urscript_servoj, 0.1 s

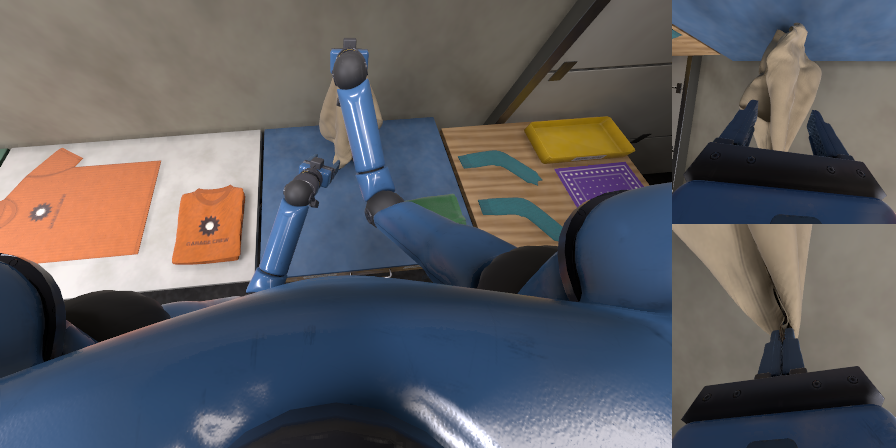R joints -14 37 93 -22 -66 18, 785 -117 1314, 92 -12 -38, 13 99 0, 7. L joints -26 1 111 -1 -50 1, 577 -25 1105, 80 -38 -47, 43 90 0, 70. Torso joints 823. Base. Head -6 67. Camera 89 -6 1724, 38 -4 -92, -11 -99 0
servoj([-0.2476, 0.6519, 1.6222, -0.3875, -1.1433, 0.3144]) # right
rq_move(237) # right
servoj([-0.4562, 0.0249, 1.9313, -0.0167, -0.8745, 0.0142]) # left
rq_move(65) # left
set_torso([0.823])
set_base([0.000, 0.000, 0.0000])
set_head([-0.1057, 1.1736])

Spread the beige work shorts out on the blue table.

servoj([-0.2482, 0.6499, 1.6260, -0.3889, -1.1415, 0.3149]) # right
rq_move(234) # right
servoj([-0.4566, 0.0238, 1.9328, -0.0172, -0.8746, 0.0146]) # left
set_base([0.000, 0.000, 0.0002])
